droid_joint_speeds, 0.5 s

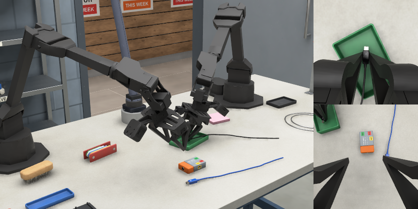R joints 36 25 83 23 62 113, 429 -113 95, -4 40 -92, 100 7 -2, 66. L joints 58 26 97 17 45 124, 278 40 16, -6 -30 -95, -97 23 -1, 11. Camera 1316 -725 594, -80 50 -33, 54 84 -2

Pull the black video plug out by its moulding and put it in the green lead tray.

[0.00, 0.00, 0.00, 0.00, 0.00, 0.00, 0.00, 0.00, 0.00, 0.00, 0.00, 0.00, 0.01, 0.61]
